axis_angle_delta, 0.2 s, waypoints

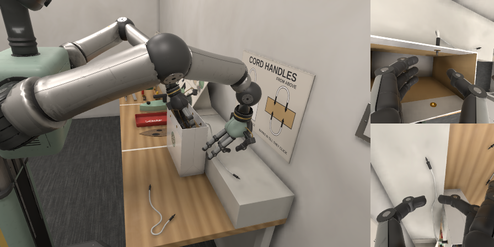R 673 -129 199, -1 15 -99, -100 -4 0, 20, tips 0 -20 129, 23 102 129, 0 18 131, -23 102 129. L 577 85 207, 40 -29 -87, 2 -95 32, 57, tips 0 39 146, 23 -36 147, 0 -36 147, -23 -36 147. Base. Camera 299 -759 659, 26 86 -45, 96 -27 4

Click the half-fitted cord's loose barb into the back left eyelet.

right position: -0.1 -1.6 -1.4; rotation: -0.44 -0.11 0.89 11.6; gripper: 2.0; thumb: 0.0 0.0 0.0; index: 0.0 0.0 0.0; middle: 0.0 0.0 0.0; ring: 0.0 0.0 0.0
left rotation: -0.04 0.61 -0.79 0.1; gripper: 5.7; thumb: 0.0 0.0 0.0; index: 0.0 0.0 0.0; middle: 0.0 0.0 0.0; ring: 0.0 0.0 0.0
base: 0.0 0.0 0.0
